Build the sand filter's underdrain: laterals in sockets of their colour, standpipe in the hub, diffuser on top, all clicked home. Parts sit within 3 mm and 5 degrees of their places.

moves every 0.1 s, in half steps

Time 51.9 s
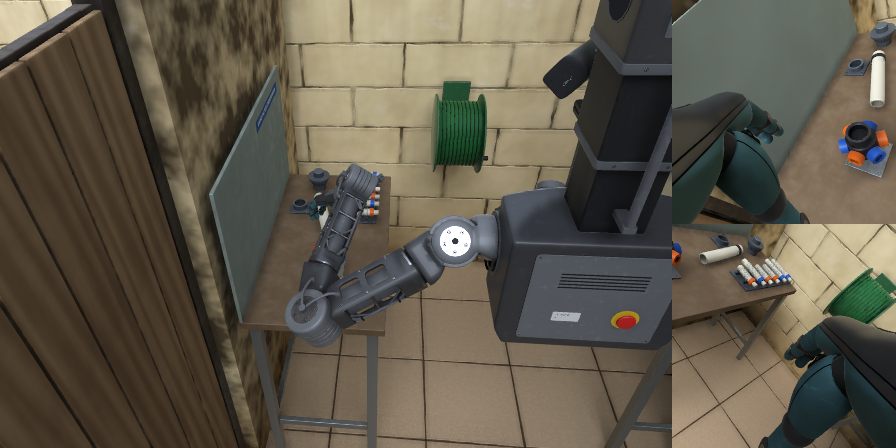C539 R610737528498600501467499594096t515488623i521606624m504606625r487607622e703722493 L490722530500600505574503433096t515512623i521394624m504394625r487393622e481706430

Rt500501500i500499500m500499500r500499500
R500498500t500512501i500488501m500488500r500488500
R500494500t500511501i500487501
R500494500t500514501i500487501m500488500r500489500
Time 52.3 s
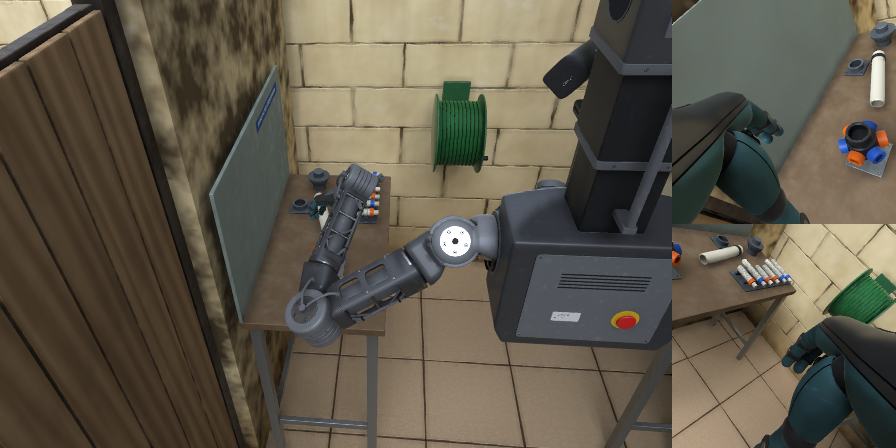C539 R610736528498600501467499594081t515498624i521594625m504596625r487596622e703722493 L490722530500600505574503433096t515512623i521394624m504394625r487393622e481706430

R500496500t500513500i500488500m500488500r500489500
Rt500513500i500489500m500488500r500488500
Rt500512500i500490500m500488500r500488500
Rt500511500i500489500m500488500r500488500
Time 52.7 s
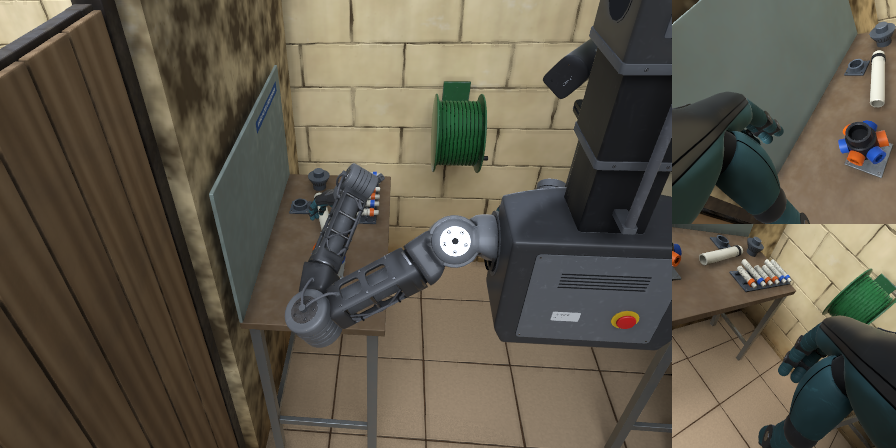C539 R610736528498600501467499594053t515513624i521580626m504581625r488582622e703722493 L490722530500600505574503433096t515512623i521394624m504394625r487393622e481706430

Rt500510500i500489500m500488500r500488500
Rt500508500i500494500m500495500r500495500 B500500501
Rt500502500i500496500m500495500r500495500 B501500505
Rt500499500m500499500 B503500510
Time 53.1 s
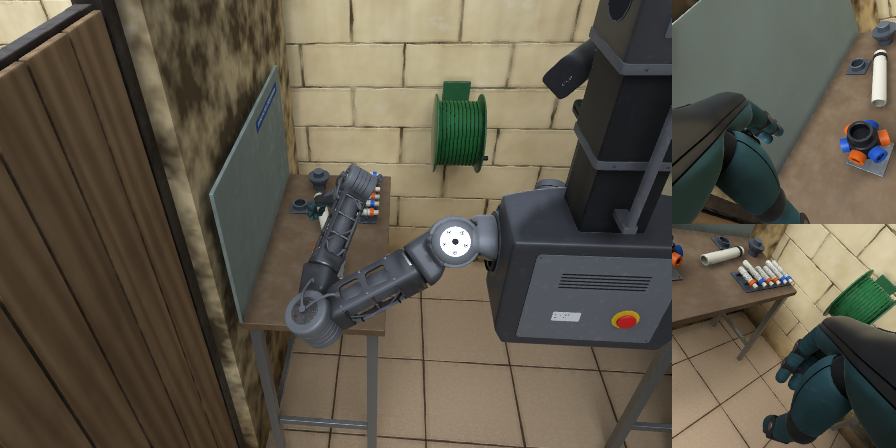C539 R609736528498600501466499594036t515521625i521572626m504572625r488573622e703722494 L489722529500600505574503433096t515512623i521394624m504394625r487393622e481706429

Rt500506499i500494499m500496499 B505500517
Rt500502500i500499500m500499500 B506500523
Ri500501500 B508500528
B510499534
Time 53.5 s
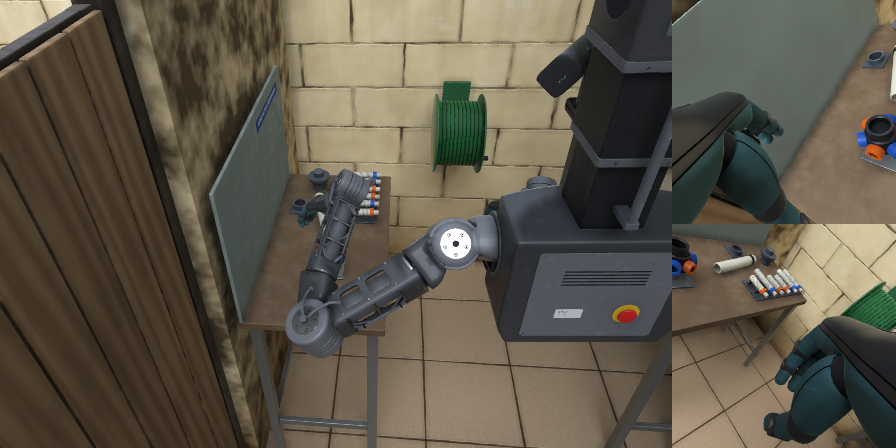C539 R603736531498600500459499591032t515523624i521570626m504571625r488571622e699722502 L483722523500600505579503439096t515512623i521394624m504394625r487393622e482706423

B512499540
B514499545
B516498549
B518497554
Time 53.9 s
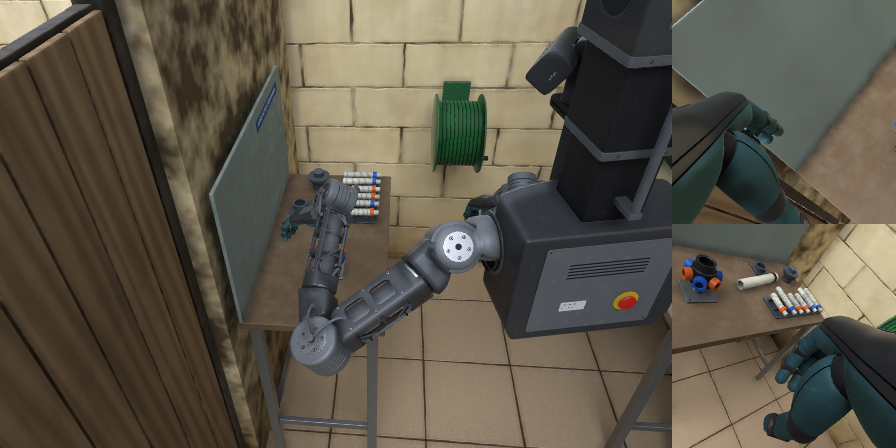C539 R590736535498600500446499584033t515523624i521571626m504571625r488571622e690722519 L472722510499600505587503451096t515512623i521394624m504394625r487393622e485706412

B520496559
B521495563
B523493567
B525491570
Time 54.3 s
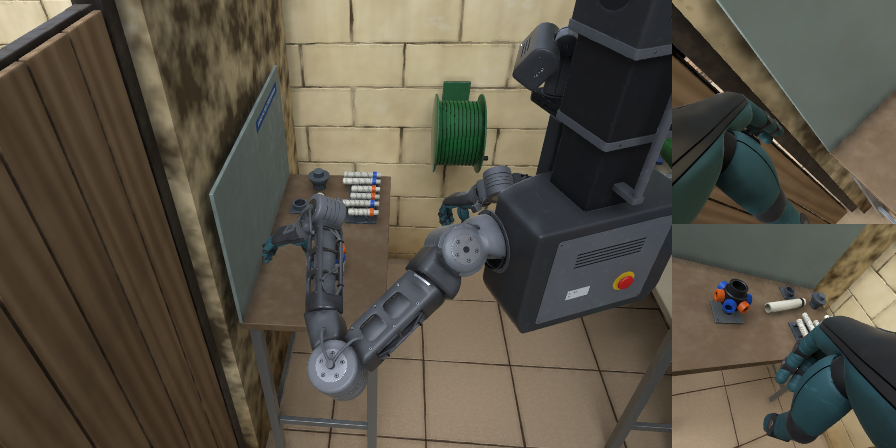C539 R573736538498600500431499572033t515523624i521571626m504571625r488571622e674722541 L463722491498600505595503469096t515512623i521394624m504394625r487393622e494706397

B527489573
B528487576
B528484579
B528481581
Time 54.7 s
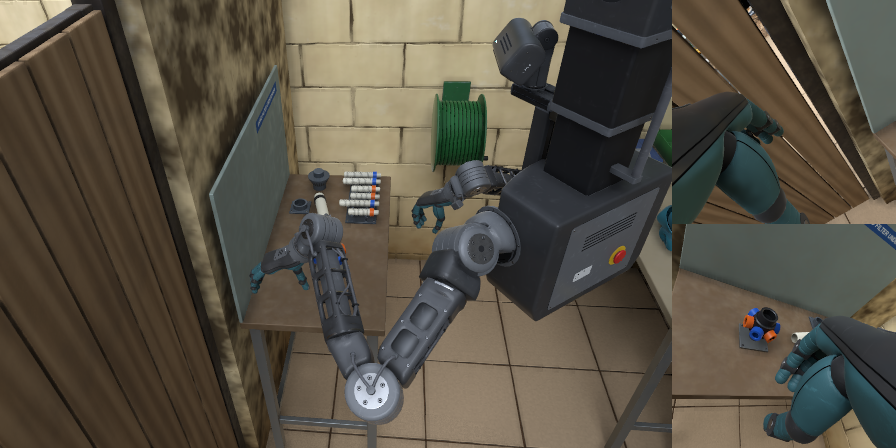C539 R556736540499600500416499554033t515523624i521571626m504571625r488571622e653722566 L459722468497600504600503492096t515512623i521394624m504394625r487393622e510706384

B529480583
B529478584
B527475585
B525473585
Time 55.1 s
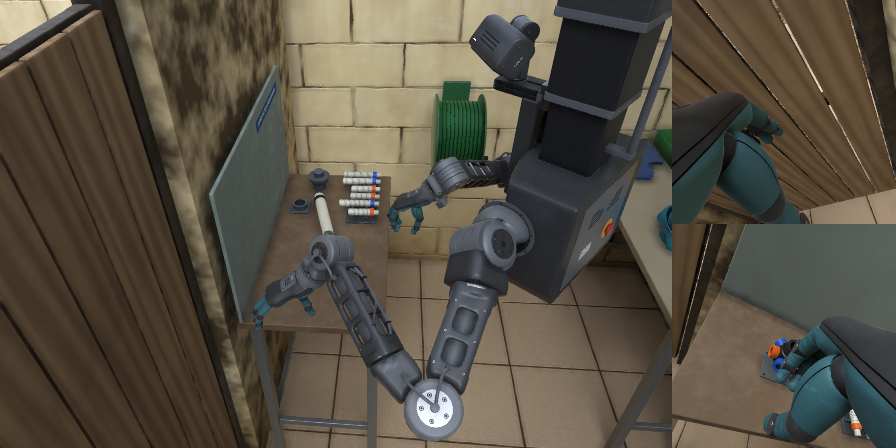C539 R540736537499600499405499531033t515523624i521571626m504571625r488571622e627722588 L465722444496600503598503517096t515512623i521394624m504394625r487393622e535706376

B523471585
B521470585
B519470584
B517469583
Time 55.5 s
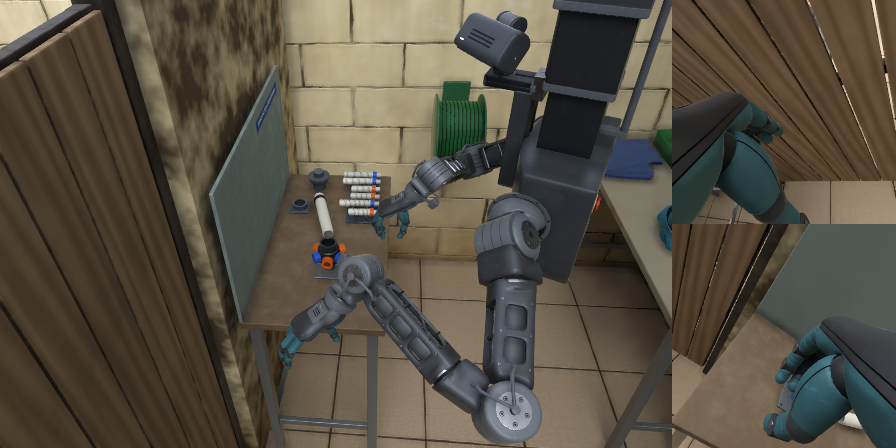C539 R530736531499600499400499506033t515523624i521571626m504571625r488571622e601722602 L481722422496600502591503542096t515512623i521394624m504394625r487393622e566707374

R500500500 B514469581
B511470579
B509472576
B507473573
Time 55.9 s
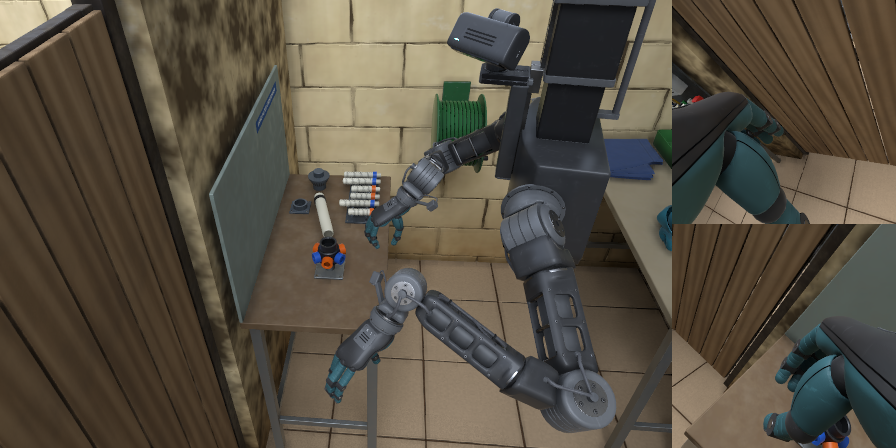C539 R525736523499600499402499482033t515523624i521571626m504571625r488571622e577722609 L504722405495600501578503562096t515512623i521394624m504394625r487393622e598706379

B505474570
B503476567
B502478563
B501480559
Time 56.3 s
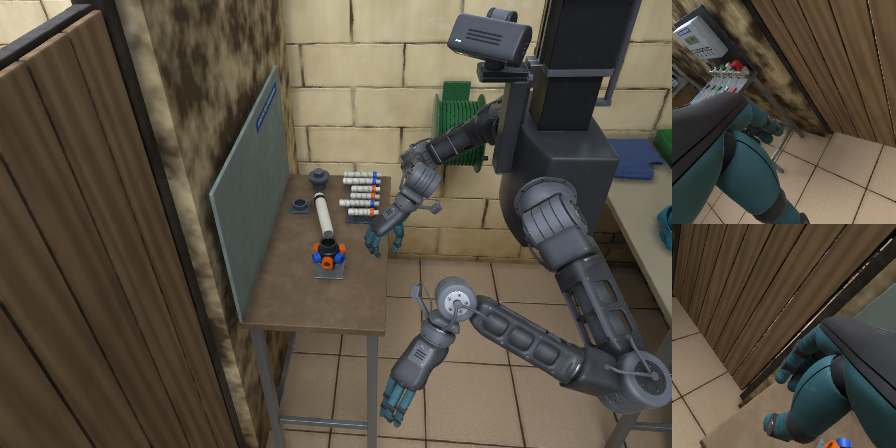C539 R526736514500600499407499463033t515523624i521571626m504571625r488571622e559722608 L529722394495600500564503577096t515512623i521394624m504394625r487393622e626706388

B500482554
B499484549
B498487545
B498489540
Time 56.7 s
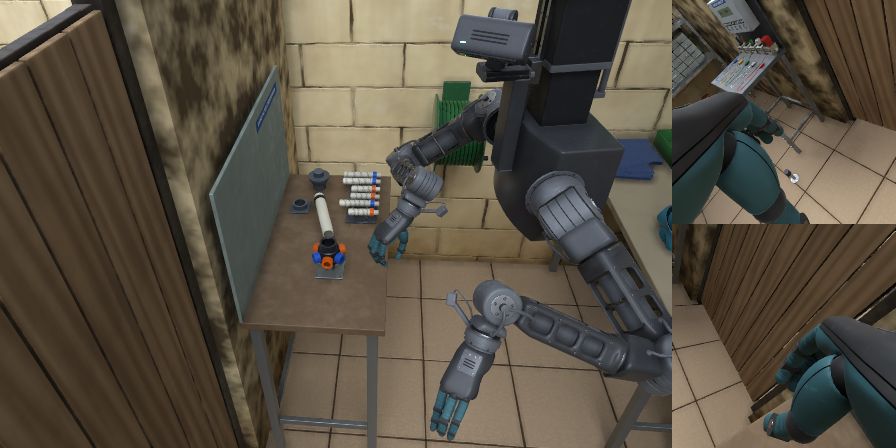C539 R529736507500600499414499450033t515523624i521571626m504571625r488571622e546722605 L549722388495600499552503585096t515512623i521394624m504394625r487393622e647706397

B499491534
B499492528
B498494522
B499496516
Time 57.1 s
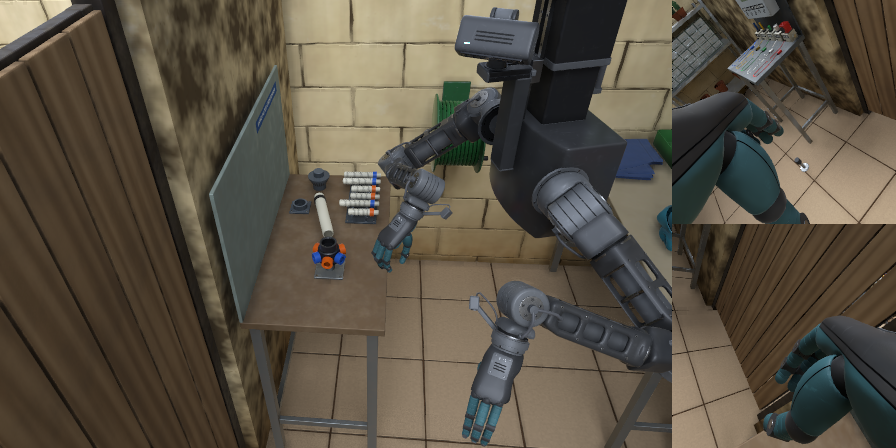C539 R531736502500600498418499443033t515523624i521571626m504571625r488571622e540722601 L561722386495600499545503589096t515512623i521394624m504394625r487393622e659706403

B500497511
hold
hold
hold
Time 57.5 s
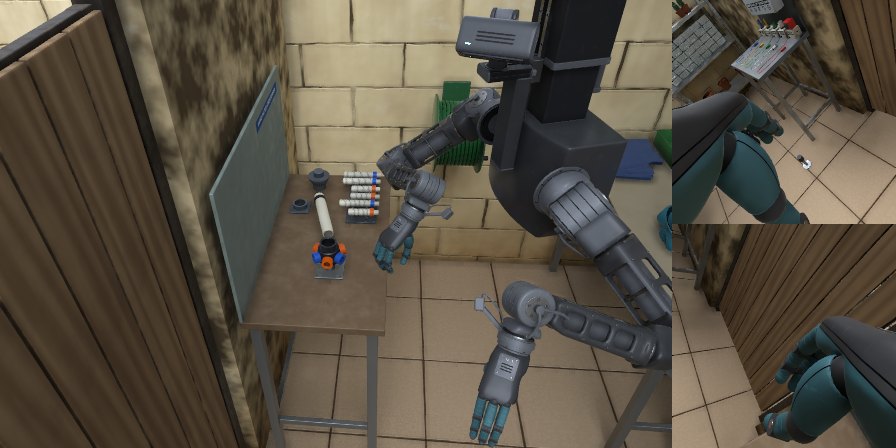C539 R531736502500600498419499442033t515523624i521571626m504571625r488571622e539722600 L563722386495600499544503590096t515512623i521394624m504394625r487393622e661706405

hold
hold
R500502502
R495506505502498498500e505506507
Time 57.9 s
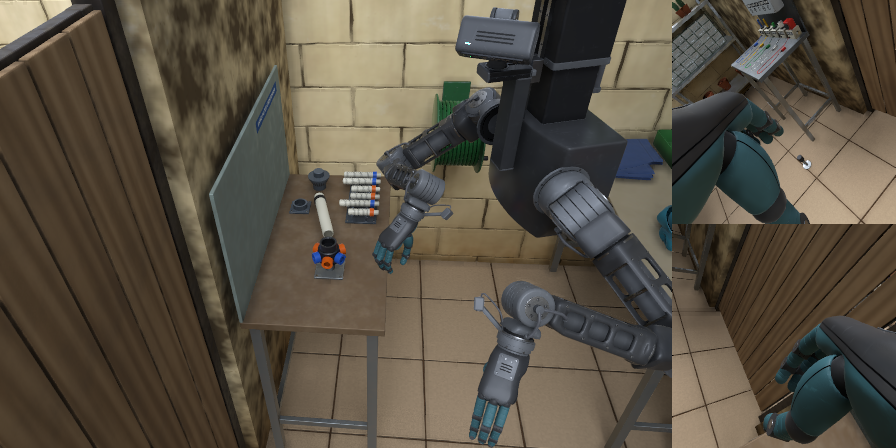C539 R531736502500600499419499441033t515523624i521571626m504571625r488571622e539722601 L562722386495600499544503590096t515512623i521394624m504394625r487393622e661706405

R491512511503494494500e513514510
R488518515503492492500e520520517
R485524520503490492500e526522521
R483530526503488490500e531526526
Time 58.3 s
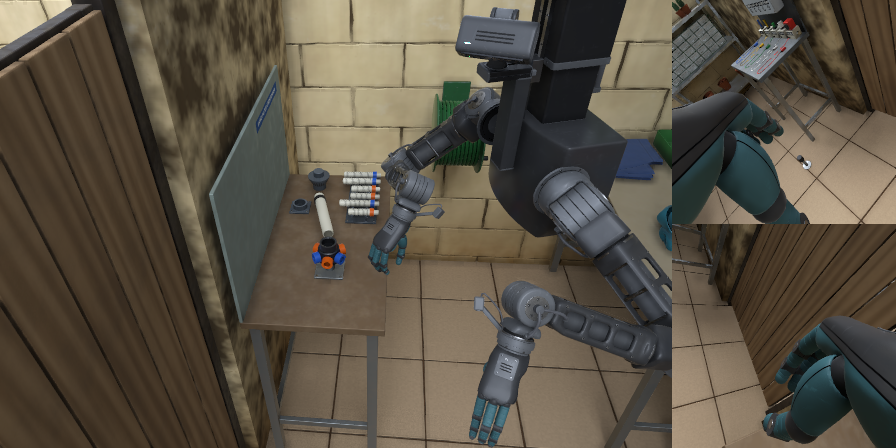C539 R528740506506600501423505436033t515523624i521571626m504571625r488571622e543726604 L562722386495600499544503590096t515512623i521394624m504394625r487393622e661706405

R480538534505486491500e537530531
R477544544505484491500e542530535
R476550551503482488500e550530540
R475556559501482488500e557530545
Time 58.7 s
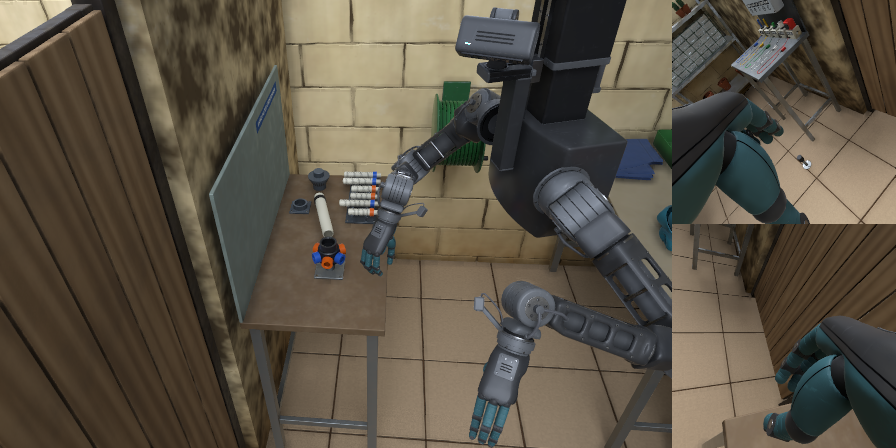C539 R524750516514599505433513427033t515523624i521571626m504571625r488571622e552732611 L562722386495600499544503590096t515512623i521394624m504394625r487393622e661706405

R476562570501482492500e563528548
R476568582501480494500e568524551
R477572592501480494500e572518553
R480574602500480496500e574512553
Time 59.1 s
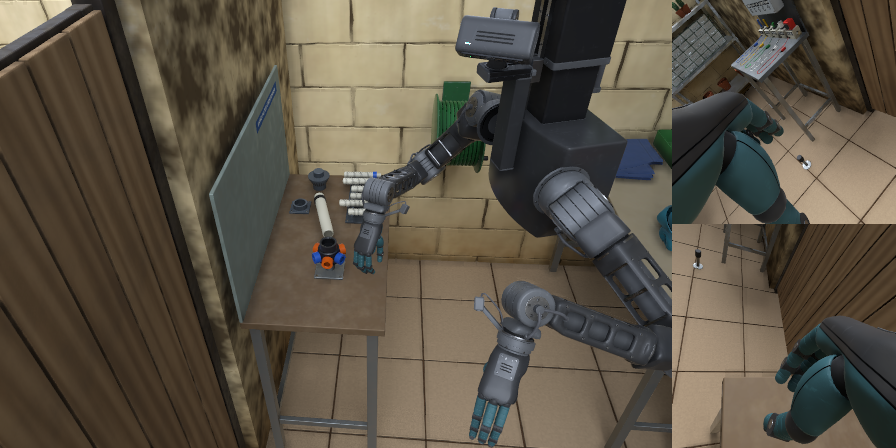C539 R518765534518598508445516418033t515523624i521571626m504571625r488571622e566737622 L562722386495600499544503590096t515512623i521394624m504394625r487393622e661706405

R483576611500480500500e576506555
R487576621502480504500e578498556
R492572630503480508500e578490556
R498566635505480511500e574484555
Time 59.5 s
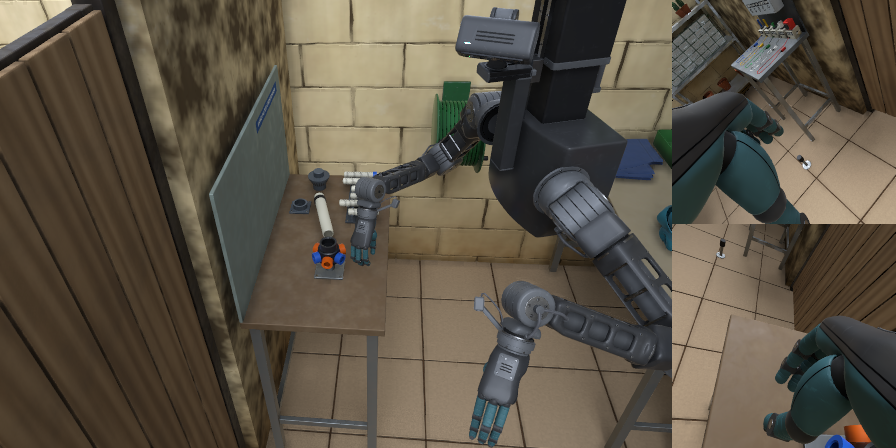C539 R516781561513599511457515411033t515523624i521571626m504571625r488571622e583737635 L562722386495600499544503590096t515512623i521394624m504394625r487393622e661706405

R501562639507482511500e570478553
R503552643508482513500e566470550
R505544644510480515500e561464548
R505534640512480518500e555462543
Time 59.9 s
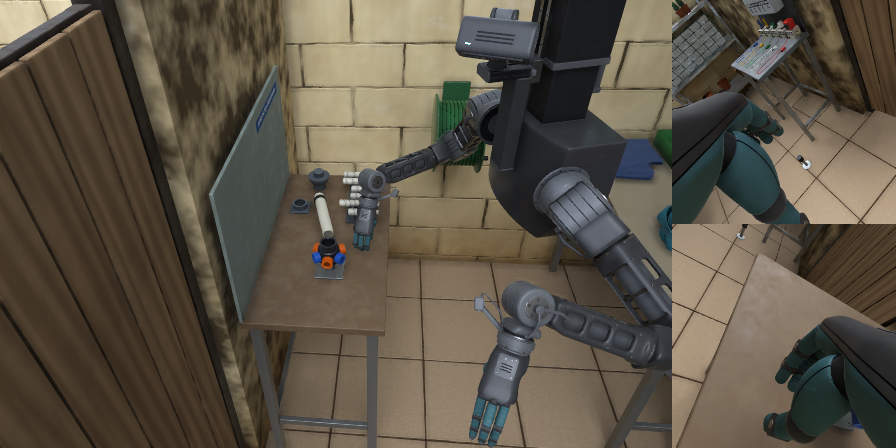C539 R516791592500598518469517407033t515523624i521571626m504571625r488571622e598731646 L562722386495600499544503590096t515512623i521394624m504394625r487393622e661706405

R506524634514480518500e550460540
R507514626514480518500e542458537
R504506617516482516500e534458532
R503500607516482516500
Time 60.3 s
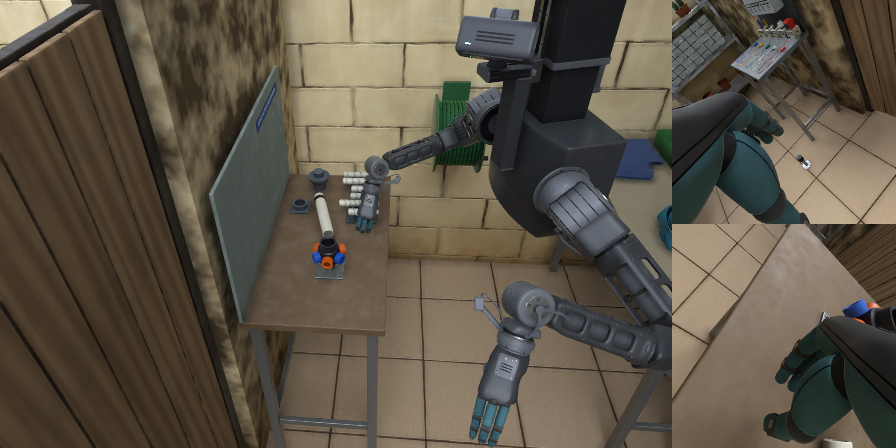C539 R516794619484595527480523405033t515523624i521571626m504571625r488571622e608722654 L563722386495600499544503590096t515512623i521394624m504394625r487393622e661706405

R503496595514482514500
R502492583515484512500
R498490570513486512500
R497490556511488509500e510474515
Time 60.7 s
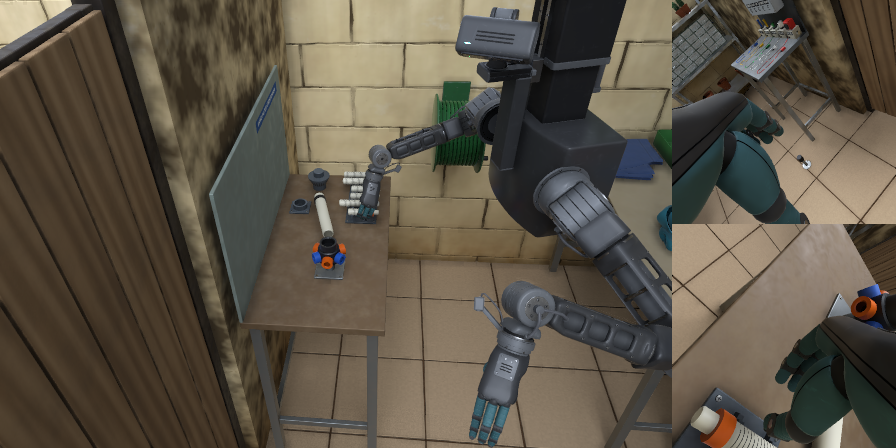C539 R516792637472590532489530405033t515523624i521571626m504571625r488571622e612715658 L563722386495600499544503590096t515512623i521394624m504394625r487393622e661706405

R499492544509492507500e507478513
R500494530507494505500e505484509
R500496516
R499498506502498502500
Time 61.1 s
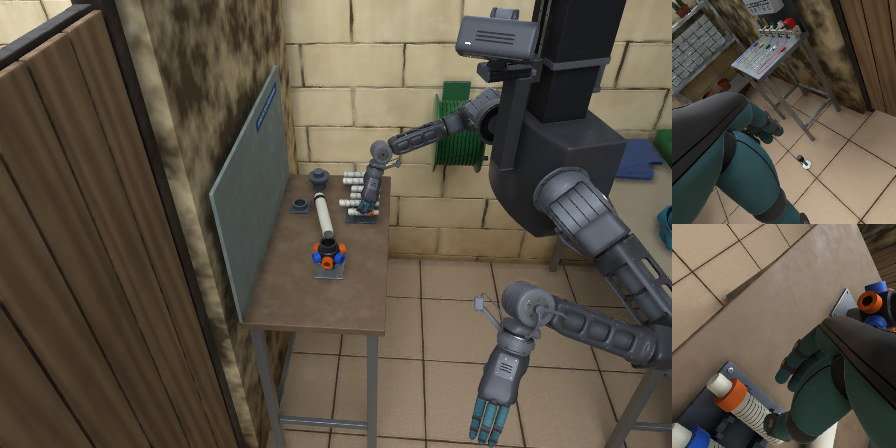C539 R515790642468588535491534406033t515523624i521571626m504571625r488571622e613711660 L563722386495600499544503590096t515512623i521394624m504394625r487393622e661706405

hold
hold
R493518507
R484534514
